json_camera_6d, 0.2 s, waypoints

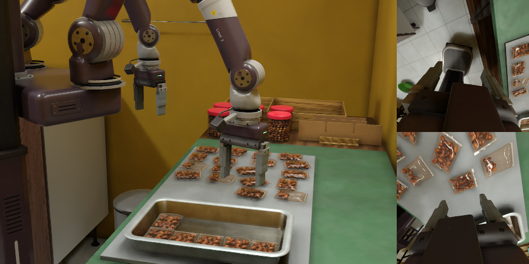R 98 97 1109, -2 97 26, 84 16 -53, 78. L -150 -74 1540, -1 97 26, 70 19 -68, 94. Base. Camera 1248, 1 -97 -26
{"right": {"position": [0.098, 0.097, 1.109], "rotation": [0.549, -0.201, 0.811, 0.835, 0.160, -0.526], "gripper": 0.078}, "left": {"position": [-0.150, -0.074, 1.540], "rotation": [0.710, -0.178, 0.681, 0.704, 0.190, -0.684], "gripper": 0.094}, "base": [0.000, 0.000, 0.000]}

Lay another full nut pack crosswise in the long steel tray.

{"right": {"position": [0.119, 0.097, 1.128], "rotation": [0.402, -0.234, 0.886, 0.916, 0.120, -0.384], "gripper": 0.078}, "left": {"position": [-0.150, -0.073, 1.540], "rotation": [0.710, -0.178, 0.681, 0.704, 0.189, -0.685], "gripper": 0.094}, "base": [0.000, 0.000, 0.000]}
